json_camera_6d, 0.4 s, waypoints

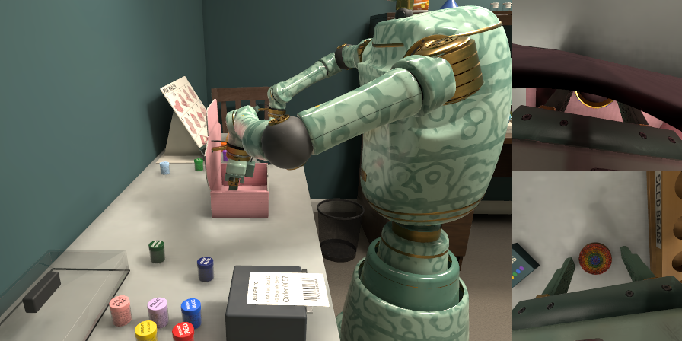R 58 -94 1490, -16 93 33, 3 -33 94, 76. L -63 79 998, -16 93 33, 3 -33 94, 67. Base. Camera 1207, -1 -94 -33
{"right": {"position": [0.058, -0.094, 1.490], "rotation": [-0.987, -0.158, -0.024, 0.030, -0.332, 0.943], "gripper": 0.076}, "left": {"position": [-0.063, 0.079, 0.998], "rotation": [-0.987, -0.160, -0.027, 0.028, -0.332, 0.943], "gripper": 0.067}, "base": [0.000, 0.000, 0.000]}

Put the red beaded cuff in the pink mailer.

{"right": {"position": [0.057, -0.093, 1.490], "rotation": [-0.987, -0.158, -0.025, 0.030, -0.337, 0.941], "gripper": 0.064}, "left": {"position": [-0.063, 0.080, 0.998], "rotation": [-0.987, -0.157, -0.032, 0.022, -0.332, 0.943], "gripper": 0.082}, "base": [0.000, 0.000, 0.000]}
